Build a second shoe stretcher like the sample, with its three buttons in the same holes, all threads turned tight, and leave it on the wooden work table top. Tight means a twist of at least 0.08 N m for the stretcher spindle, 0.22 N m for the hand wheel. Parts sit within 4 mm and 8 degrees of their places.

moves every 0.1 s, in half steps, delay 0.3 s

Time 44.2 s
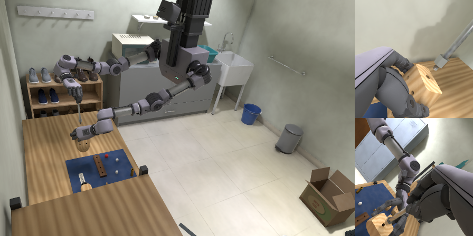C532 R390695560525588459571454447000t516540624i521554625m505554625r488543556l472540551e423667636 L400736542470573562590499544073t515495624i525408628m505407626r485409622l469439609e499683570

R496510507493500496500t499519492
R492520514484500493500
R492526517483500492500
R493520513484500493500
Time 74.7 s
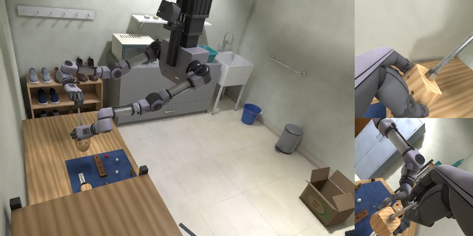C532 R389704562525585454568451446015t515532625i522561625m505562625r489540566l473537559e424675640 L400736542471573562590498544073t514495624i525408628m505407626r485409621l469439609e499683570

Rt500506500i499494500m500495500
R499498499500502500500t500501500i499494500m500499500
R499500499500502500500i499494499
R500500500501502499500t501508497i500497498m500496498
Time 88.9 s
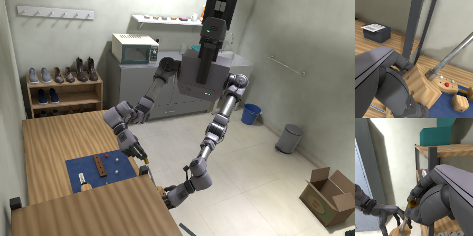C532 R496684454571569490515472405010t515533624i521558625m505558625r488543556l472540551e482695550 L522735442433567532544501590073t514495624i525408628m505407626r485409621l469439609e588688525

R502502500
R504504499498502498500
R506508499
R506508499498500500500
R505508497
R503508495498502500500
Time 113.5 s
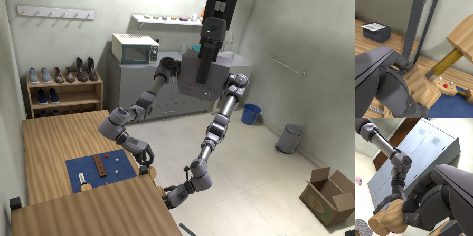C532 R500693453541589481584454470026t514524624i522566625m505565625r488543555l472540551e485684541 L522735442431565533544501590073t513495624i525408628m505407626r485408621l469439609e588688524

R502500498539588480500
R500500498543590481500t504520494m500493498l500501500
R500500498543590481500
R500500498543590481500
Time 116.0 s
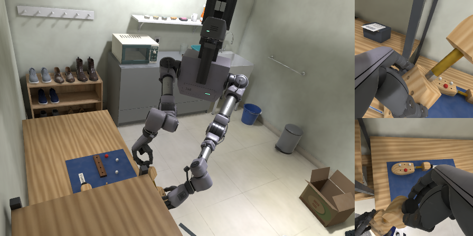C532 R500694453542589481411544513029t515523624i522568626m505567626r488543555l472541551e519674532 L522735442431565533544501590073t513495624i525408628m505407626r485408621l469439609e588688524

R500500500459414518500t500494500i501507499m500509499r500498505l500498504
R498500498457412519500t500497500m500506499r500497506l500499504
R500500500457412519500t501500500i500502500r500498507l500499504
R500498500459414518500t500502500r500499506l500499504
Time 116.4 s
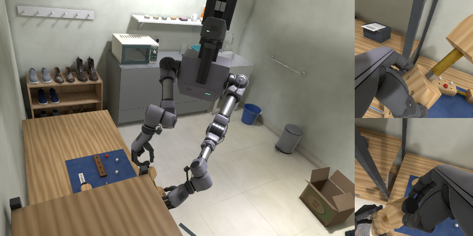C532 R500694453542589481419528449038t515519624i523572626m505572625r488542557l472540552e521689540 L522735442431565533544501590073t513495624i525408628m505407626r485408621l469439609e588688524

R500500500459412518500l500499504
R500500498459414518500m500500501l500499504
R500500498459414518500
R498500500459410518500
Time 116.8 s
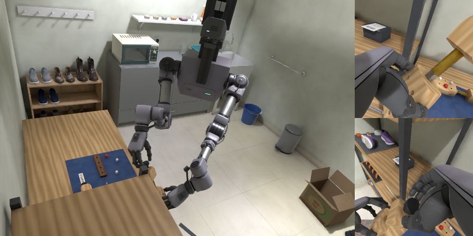C532 R500694453542589481468495405040t515519624i523575626m505575625r489540565l473538557e511699547 L522735442431565533543501590073t513495624i525408628m505407626r485408621l469439609e588688524

R498500500458412516500
R498498500458410516500
R498498498460412516500
R498498498460414516500
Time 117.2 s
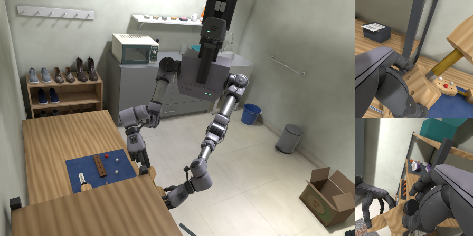C532 R500694453541589480535465413040t515519624i523574626m505575626r489540566l473538560e494699549 L522735442431565533543501590073t513495624i525408628m505407626r485408621l469439609e588688524

R498498500461414518500
R498498500466428515500
R498498498474444511500
R500500498480452510500
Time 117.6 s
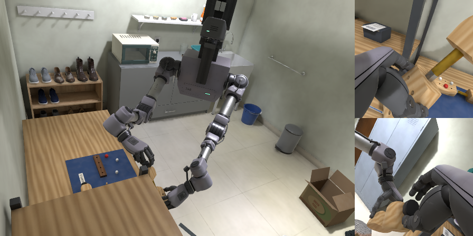C532 R500694453541589480582454466040t515519624i523574626m505575626r489540566l473538560e485683541 L522735442431565533543501590073t513495624i525408628m505407626r485408621l469439609e588688524

R500498500482460510500
R500496502489478506500
R500500502
hold
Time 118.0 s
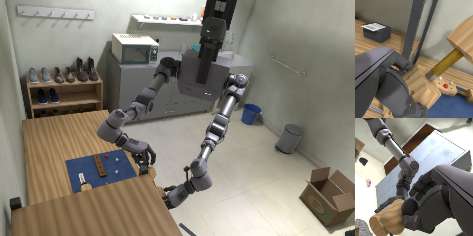C532 R500694453542588480591458507040t515519624i523574626m505575626r489540566l473538560e485663532 L522735442431565533543501590073t513495624i525408628m505407626r485408621l469439609e588688524

hold
hold
R498500498i500499500m500498500
R496502499500502498500t500504500i500495500m500495500
R496502499499504496500i499494500m500494500
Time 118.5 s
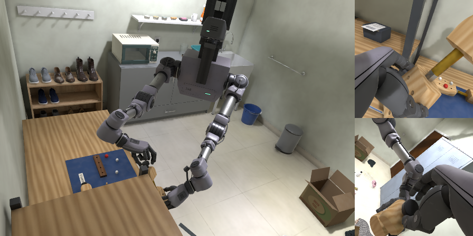C532 R500694453542589481591460511040t515519624i523574626m505575626r489540566l473538560e486661531 L522735442431565533543501590073t513495624i525408628m505407626r485408621l469439609e588688524

R498502500499504496500t500504500i499494500m500494500
Rt500504500i499494500m500494500
R500500498502506498500t500504500i499494500m500494500
R497500496511526494500t501500500i500499499m500499499
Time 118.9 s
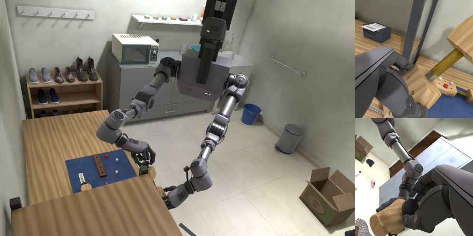C532 R500694453543588480590458509032t515522624i522569626m505570626r489540566l473538560e485664532 L522735442431565533543501590073t513495624i525408628m505407626r485408621l469439609e588688524

R500502498522546489500t501508499i500496499m500496498l500500499
R500500500500500500500t502516496i500494498m500494497r500500497l500500497
Rt502522494i499491497m500491496
Ri499491497m500492497r500500497
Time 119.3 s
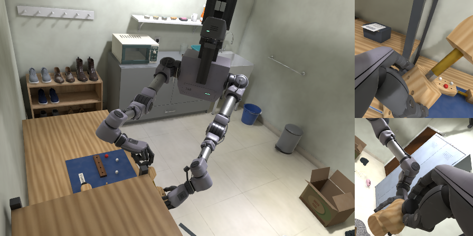C532 R499694453543588479589455494029t515522625i522566625m505566626r489540566l473538560e484675537 L522735442431565533543501590073t513495624i525408628m505407626r485408621l469439609e588688524

Ri499489497m500490497r500500497l500500498
Rl500500498
Rr500500497l500500498
R500498498509520496500r500501497l500500498
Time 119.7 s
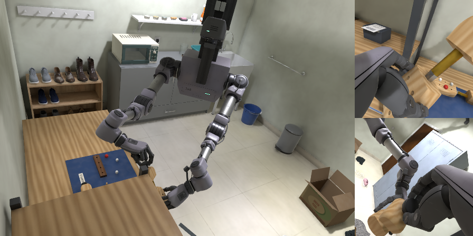C532 R499694453543588479590456499026t516525624i522566625m505565625r489540562l473538557e484670534 L522734442431565533543501590072t513494624i525408628m505407626r485409621l469439609e588688524

R500500500524548489500
R498500502533568483500r500501498l500501498
R500500500539582480500
R502498498542588477500r500501498l500501498
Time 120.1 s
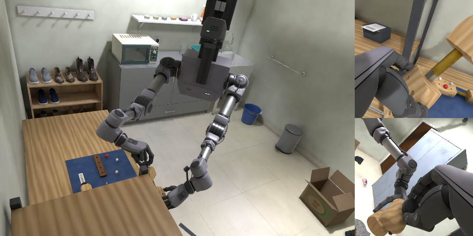C532 R499694452543588479588454486026t515524624i522565625m505565625r489540559l473538554e484678538 L522734442431565533543501590072t514494624i525408628m505407626r485409621l469439609e588688524

R502498498544592477500 L502498498
R500498498544594477500
R500498498544594477500r500501499l500501499
R500498498547594478500
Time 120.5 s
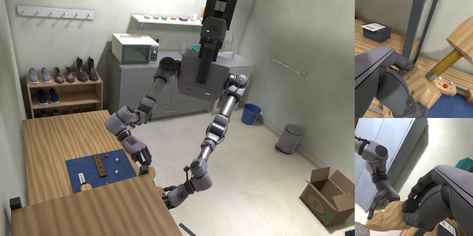C532 R499694453543588479552457426026t514524624i522565625m505565625r488542557l473539552e490697549 L522735442431565533544501590072t513494624i525408628m505407626r485409621l469439609e588688524

R500498498547594478500
R500496498547594478500
R502496498549594478500
R502496498549594478500
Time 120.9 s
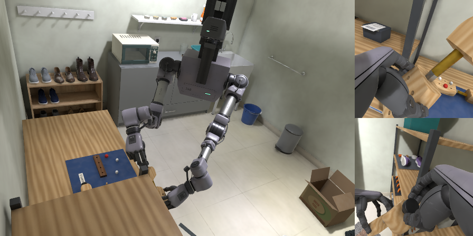C532 R499695453544587479481486403026t514524624i522565625m505565626r488543555l472540551e508701549 L522735442431565533544501590072t513494624i525408628m505407626r485409621l469439609e588688524

R502498500549594478500
R502498500549596478500
R502496498549594478500
R500496498547588480500
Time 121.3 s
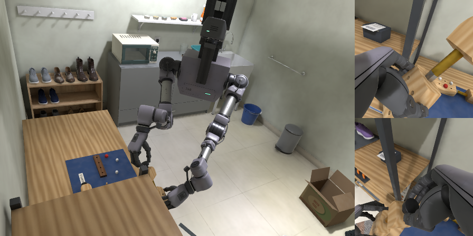C532 R499695453544587478423524441026t514524624i522565625m505565626r488543555l472540551e520690541 L522735442431565533544501590072t513494624i525408628m505407626r485409621l469439609e588688524

R498496500530556488500
hold
hold
hold
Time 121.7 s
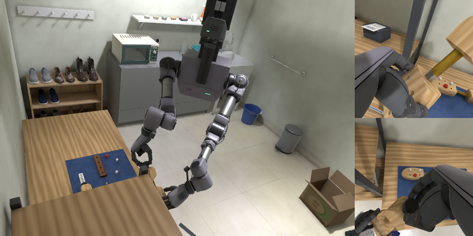C532 R499694452543588479412546511026t514524624i522565625m505565626r488543555l472540551e518674532 L522735442431565533544501590072t513494624i525408628m505407626r485408621l469439609e588688524

Rt504520494m500490496
hold
hold
R500496498
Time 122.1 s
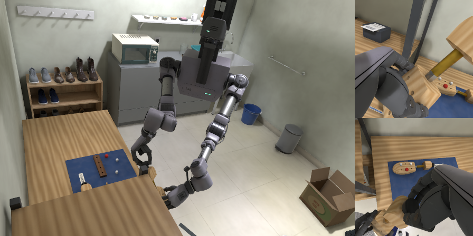C532 R499694453543588479413546515026t514524624i522565625m505565626r488543555l472540551e518674532 L522734442431565533544501590072t513494624i525408628m505407626r485408621l469439609e588688524

hold
hold
hold
Rt501510498i500495499m500495498
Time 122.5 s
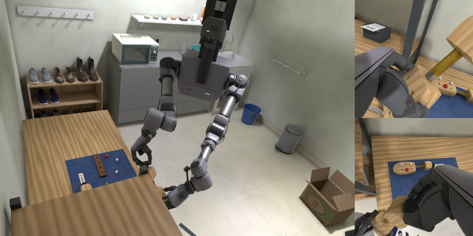C532 R499694453543588479413546514026t515525624i522566625m505565626r488543555l472540551e518674532 L522735442431564533544501590072t513494624i525408628m505407626r485409621l469439609e588688524

R500498500498498500500t499500500i500499500m500499500
Rt500499500i500501500m500501500
R500498500496492501500
R500498498482462510500t500500499i500501500m500501500
R500498498467432517500t500499500i500501500m500501500
R502500500459418520500t500495500i500505500m500505500r500500501
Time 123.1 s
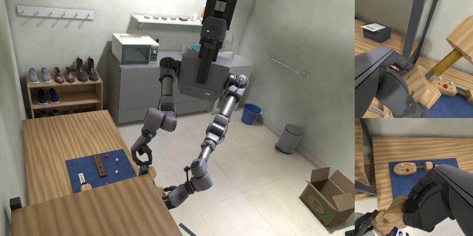C532 R499694453543588479412546512029t515523624i522567626m505567626r488543555l472540551e518675532 L522735442431565533544501590072t513494624i525408628m505407626r485409621l469439609e588688524

R502500500459416520500t500494500i501508499m500508499r500498505l500499504
R500500500459416520500t500497500i501506499m500508499r500498507
R498500500457416521500t500500501i500502500r500498508l500499504
R500500500459416520500t500502500m500501500l500499504
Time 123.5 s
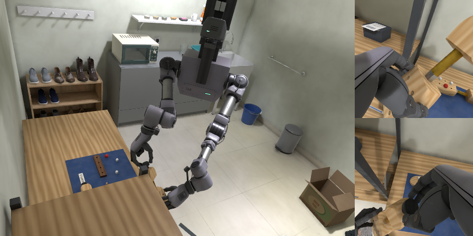C532 R499694452543588479415531457035t515520624i523571626m505571626r488543556l472540551e520689540 L522735442431565533543500590072t513494624i525408628m505407626r485409621l469439609e588688524

R500500498459416520500m500498500r500500503l500499504
R500500498459416518500r500500502l500499504 Ll500500501
R500500500459416518500
R498500500459414518500
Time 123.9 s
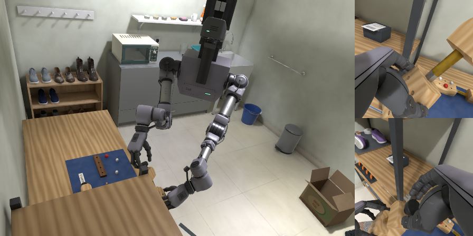C532 R499694452542588479459498409041t515519624i523575626m505576625r489540564l473538557e511699548 L522735442431565533544501590072t513494624i525408628m505407626r485409621l469439609e588688524

R498500500459414518500
R498500500459414518500
R498500498459414518500
R498498498459414518500
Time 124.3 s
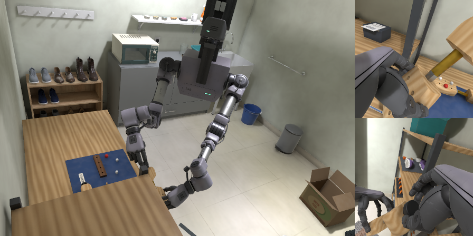C532 R500694452542588479523467408040t515520624i523574626m505574625r489540566l473538560e494699550 L522735442431565533543501590072t513494624i525408628m505407626r485409622l469439610e588688524

R498498500461418518500 L500496498500500500500
R498498500463424518500
R498498498469436516500 Ll500499499
R500498500474446513500 Ll499497499
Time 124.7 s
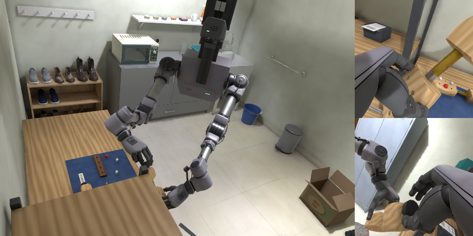C532 R500694452543588478576452456040t515519624i523574626m505574625r489540566l473538560e484685542 L522735442431565533543500590072t514494624i525408628m505407626r485409622l469440610e588688524

R500498500485468507500 Ll499496499
R500498500496490503500t499500501 Ll500499500
Ll500502500
hold
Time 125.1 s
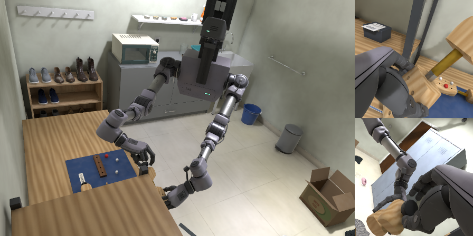C532 R499694452543587478590456504040t515519624i523574626m505574625r489540566l473538560e484666533 L522735442431565533543500590072t514494624i525408628m505407626r485409622l469438609e588688524

Rt500501500i500497500m500498500
R500502498i499494500m500495500
R498504498502500498500t500501499
R496504499504502497500i499494500m500495500
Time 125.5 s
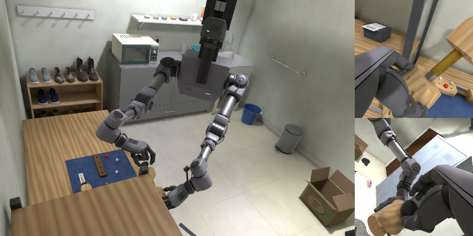C532 R499694453543588479590457506041t515518625i523574626m505574625r489540566l473538560e484665533 L522735442431565533543500590072t513494624i525408628m505407626r485409622l469439609e588688524

R496502499i499494500m500495500
R498502498502502498500i499494500m500495500
R500500498504506497500i499494500m500495500
R500500498513524495500i500499499m500495500
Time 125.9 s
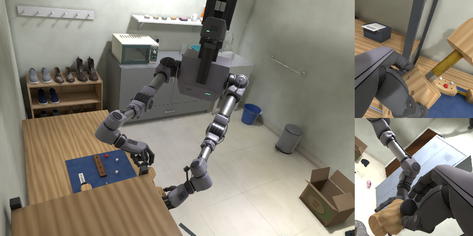C532 R499695453544587480590456504034t515518624i522567626m505569625r489540566l473538560e484663532 L522735442431565533543501590072t513494624i525408628m505407626r485408621l469439609e588688524

R500500500521542492500m500495500 Ll500500501
R500502502524550487500m500495500
R500500500522546487500m500495500 Ll500501501
R500498500518536490500t501508500i500498500m500498499 Ll500500501
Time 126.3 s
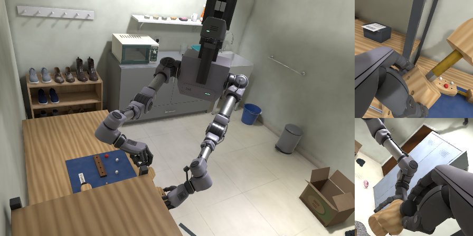C532 R499695452544588480588453490030t514517624i522563625m505562625r489540566l473538560e483675537 L522735442431565533543500590072t513494624i525408628m505407626r485409621l469439609e588688524

R500500498515530493500t502516498i500494499m500496497r500500497l500500498
R500500498513528493500t502522495i499491497m500493495 Ll500500499
R500500500513528493500i499490497m500491496r500500497l500500497
R500500500515530493500t503521495i499487496m500490496r500500497
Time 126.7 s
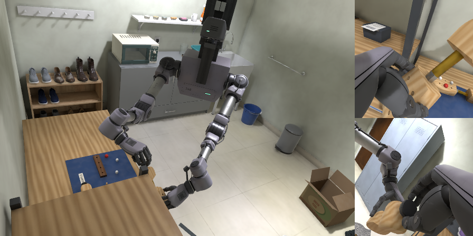C532 R499695452545587480576451456027t514519624i522564625m505560626r489540566l473538560e484687543 L522735442432565533544501590072t513494624i525408628m505407626r485408622l469439610e588688524

R502500498524546489500l500500498
R502500498536568485500r500500497l500500498
R500500500541582482500r500501497l500500498
R500500500543586481500
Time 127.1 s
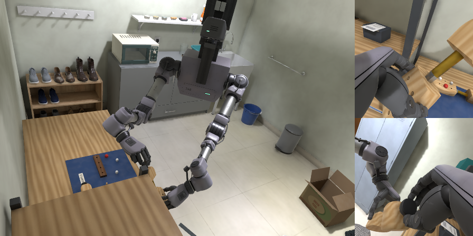C532 R499695452545587480560454434024t513521624i522563625m505559625r489540562l473538557e487694548 L522735442431565533544501590072t513494624i525408628m505407626r485408622l469439609e588688524

R500500498545586481500t504521495r500501497l500501498
R500500498545588481500 Lt506465494
R502500498543586481500 L500498498
R502498500545586481500r500501499l500501498
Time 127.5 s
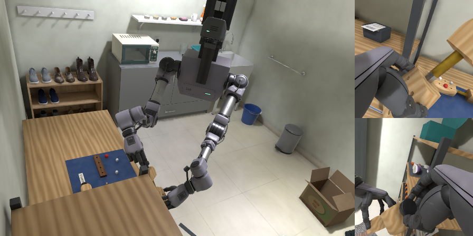C532 R499695452545587480502477403024t513521624i522563625m505559625r488541558l473538554e501701550 L522735442431565533544501590072t512494624i525408628m505407626r485408622l469439609e588688524

R502500500547586480500
R502498498547588482500
R502500498546584483500
R502500500547586480500
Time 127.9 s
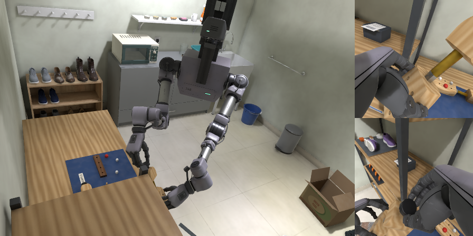C532 R498695452546586479440513421024t514521624i522563625m505559625r488542556l472539552e516695544 L522735442431565533544501590072t513494624i525408628m505407626r485408622l469439609e588688524

R502500500547586480500
R500498500545584481500
R500498500534562487500
R500498500515524495500
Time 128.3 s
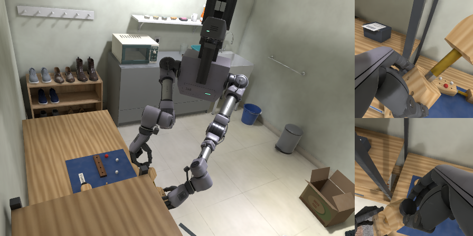C532 R499695452545587479411542481024t514521624i522563625m505559625r488542556l472539551e519681535 L522735442431565533543500590072t514494624i525408628m505407626r485409622l469439609e588688524

hold
hold
hold
hold
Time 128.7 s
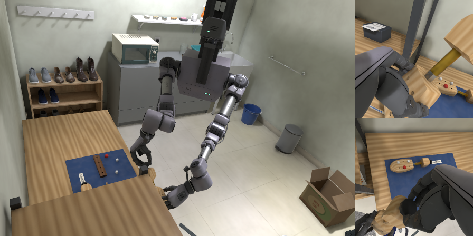C532 R499695452545587480415548521024t514521624i522563625m505559625r488542556l472539551e517672531 L522735442431565533543500590072t514494624i525408628m505407626r485409622l469439609e588688524

hold
R502502500
Rt504521495m500492497r500501500l500501499
hold
R500500498
hold
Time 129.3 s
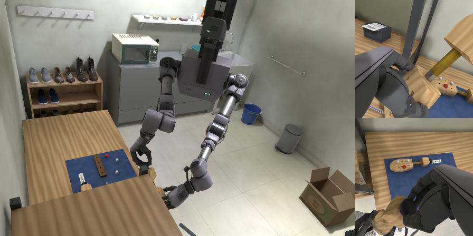C532 R499695453545587480415548521024t514521624i522563625m505559625r488543556l472540551e517672531 L522735442431565533543500590072t514494624i525408628m505407626r485409622l469439609e588688524

Rt502514497i499492498m500495498
Rt500503500i500498500m500499500
R500500500498498500500t500499500i500501500m500501500
hold
R502500498493488504500t500499500i500501500m500501500
R501500496478454511500m500501500
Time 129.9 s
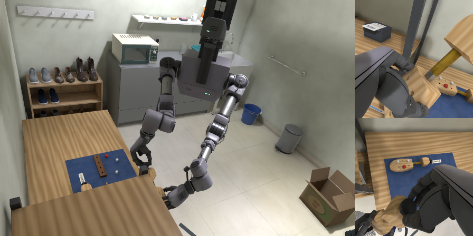C532 R499695452545587480415548521026t514520624i522564626m505559625r488543556l472540550e517672531 L522735442431565533543500590072t514494624i525408628m505407626r485409622l469439609e588688524

R502500498462426516500t500496500i500503500m500504500
R500500500457418519500t500494500i501510500m500511500r500498504l500499503
R500500500455414521500t501496500i501511499m500514500r500497506l501497505
R500500498455414521500t501500500m500511500r500497507l501498506
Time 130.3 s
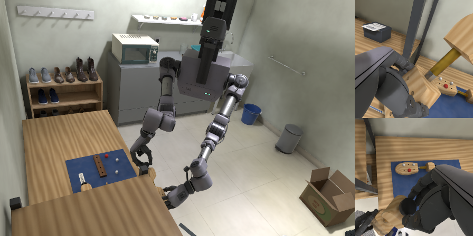C532 R499695452545587480411545494029t514519625i522566626m505561625r488543556l472540550e519681535 L522735442431565533543500590072t514494624i525408628m505407626r485409622l469439609e588688524

R498500500455414519500t501503500i500501500m500507500r500499505l500499505
R498498500455414519500t500504500m500502500r500500504l500500504
R500498500455414519500m500499500
R500500500455412519500t500502500
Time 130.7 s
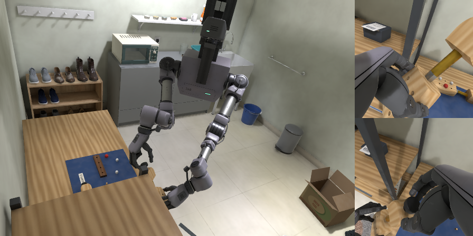C532 R499695452545587480432518429046t515515624i523577625m505575625r489540563l473538556e516695544 L522735442431565533543500590072t514494624i525408628m505407626r485409622l469439609e588688524

R500500498455412519500m500498500r500500501l500500501
R500498498455412519500
R500498500457414519500
R498500500457414519500
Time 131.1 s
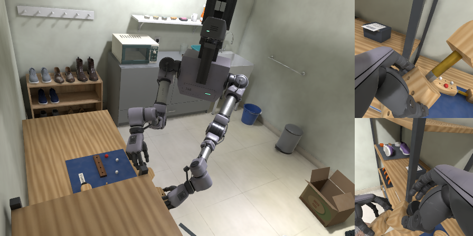C532 R499695452544588480491482402041t515519624i523575626m505575625r489540566l473538559e501701550 L522735442431565533543500590072t514494624i525408628m505407626r485409622l469439609e588688524

R498500498458414516500
R498498498457412519500
R498496498458418516500t499501500
R498498500468436513500
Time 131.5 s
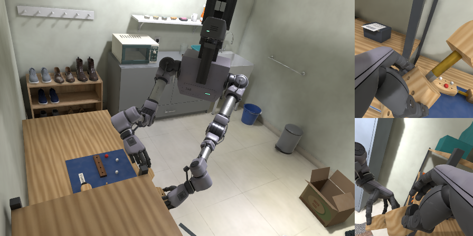C532 R499696452544588480555456428041t516519625i523575626m505574625r489540566l473538560e486693547 L522735442431565533543500590072t515494624i525408628m505407626r485409622l469440609e588688524

R498498500476450511500
R500498500480456510500 Lt501466494r500501500
R500496500484460509500t498501500 Lt501467494m500512499
R498498502491476506500 Lt501485495r500501500
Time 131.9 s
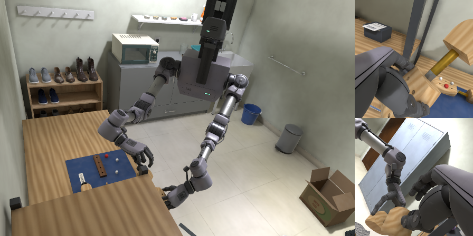C532 R499695452545587479585452481041t516519625i523575626m505574625r489540566l473538560e483675537 L522735442431565533543500590071t517493624i525407628m505407625r485410622l469439609e588688524

Rt500500499 L500504502t501496499m500501500
Rt501500500 Lm500501500
hold
hold
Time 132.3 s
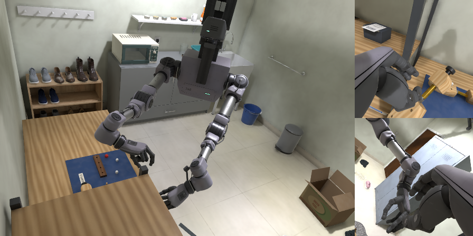C532 R499695452545587480589455506040t514520625i523575626m505574625r489540566l473538560e484660531 L522734442431565533543501590026t518460618i523420629m505419624r485411622l469439609e588688524

R483468507t500499500m500501500 L533510504500494490500t498515504m500498501r501506500l498488501
R468436514t500495500i500504500m500504500 L569520507502488479500t497532506i501495496m500495501r500503500l495476501
R463432518t500493500i501506500m500507500 L592528512503482473500t497533505i500497497m500492501r500498500l495475500
R468440514 L604528510502480469500t498526502i501490497m500490500r499492500l496482498
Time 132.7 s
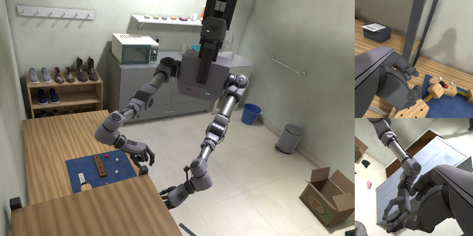C532 R499694453545587480589455506040t515520625i523575626m505574625r489540566l473538560e483661532 L522735442432566532543500590025t518460619i523420629m505420624r486412622l469439609e589691526

R482462510 L615532512502480467500t499517500i501486498m500489500r499490500l498489497
R495488503 L613532512502480467500t500513500i501485499m500489500r499489500l498491496
Ri500501500 L612532510501480465500t500512499i501490500m500489500r499491500l498492497
L612532510503480465500i501492500m500492500r499492500l498493497
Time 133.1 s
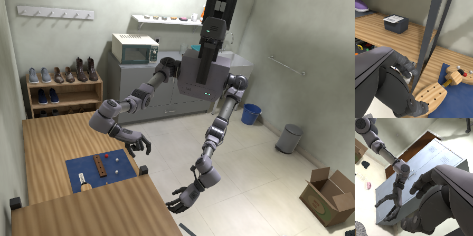C532 R491680456544587480589456506052t515513625i524580626m505581626r489540566l473538560e479659533 L544741444443578525529491595068t515495625i524413627m505410625r485409622l463411609e594704536

L610532511504480467500l499494497
L612534510503478465500l499496498
L612534510501478465500
L612534510501480465500
